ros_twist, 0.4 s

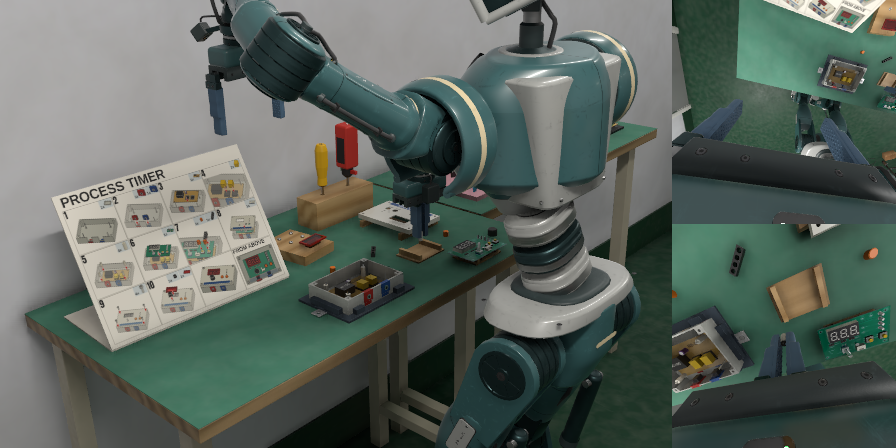R 363 -122 77, 0 0 -100, -15 -99 0, 8. L 321 345 438, 0 0 -100, 0 -100 0, 110. Base. Camera -751 1198 818, 67 -64 -38, -71 -71 -4

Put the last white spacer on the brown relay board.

right_twist: {linear: {x: -0.048, y: 0.246, z: 0.026}, angular: {x: 0.01, y: 0.00, z: 1.07}}
right_gripper: {position: 0.000}
left_twist: {linear: {x: 0.000, y: 0.000, z: 0.000}, angular: {x: 0.00, y: 0.00, z: 0.00}}
left_gripper: {position: 0.110}
cmd_vel: {linear: {x: 0.000, y: 0.000}, angular: {z: 0.000}}
